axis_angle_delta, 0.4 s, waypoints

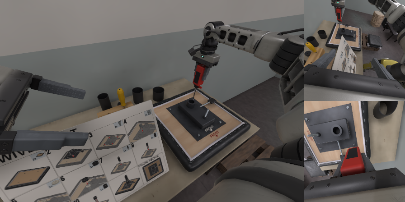R 475 -528 952, 0 0 -100, 100 7 0, 42. L 308 5 1107, -6 -81 -58, -100 7 0, 110. Base. Head -29 41. Camera 114 -41 1264, 66 -36 -66, -48 -88 0

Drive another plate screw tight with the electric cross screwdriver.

right position: -0.9 0.5 4.0; rotation: 0.04 -0.88 0.48 0.1; gripper: 3.2
left position: 0.0 0.0 0.0; rotation: 0.41 -0.91 0.01 0.5
base: 0.0 0.0 0.0
head: -0.1 0.0
